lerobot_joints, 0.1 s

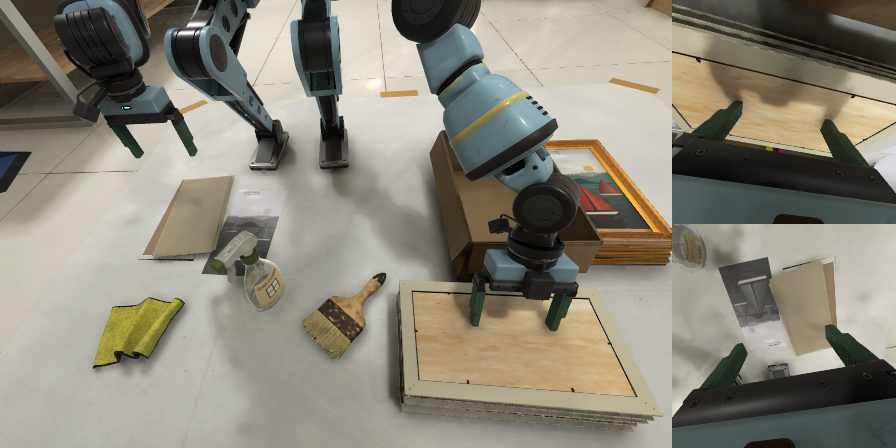R joints 27 16 -21 127 7 -102 26, 341 -201 263, 0 0 -100, 0 -100 0, 110. L joints 79 6 57 32 -4 -42 123, 619 455 101, 40 -1 -92, 3 100 0, 110. Torso joints 18. Camera 837 215 604, -65 -10 -76, -6 99 -8
{"right_j1.pos": 26.9, "right_j2.pos": 16.2, "right_j3.pos": -20.5, "right_j4.pos": 127.0, "right_j5.pos": 7.1, "right_j6.pos": -101.8, "right_j7.pos": 26.5, "right_grip.pos": 100, "left_j1.pos": 78.6, "left_j2.pos": 6.1, "left_j3.pos": 57.5, "left_j4.pos": 32.3, "left_j5.pos": -3.7, "left_j6.pos": -42.0, "left_j7.pos": 123.3, "left_grip.pos": 100, "t1.pos": 18.3}

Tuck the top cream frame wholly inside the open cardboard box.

{"right_j1.pos": 26.9, "right_j2.pos": 16.2, "right_j3.pos": -20.5, "right_j4.pos": 127.0, "right_j5.pos": 7.1, "right_j6.pos": -101.8, "right_j7.pos": 26.5, "right_grip.pos": 100, "left_j1.pos": 78.5, "left_j2.pos": 5.7, "left_j3.pos": 57.5, "left_j4.pos": 31.9, "left_j5.pos": -3.8, "left_j6.pos": -41.2, "left_j7.pos": 123.4, "left_grip.pos": 100, "t1.pos": 18.2}
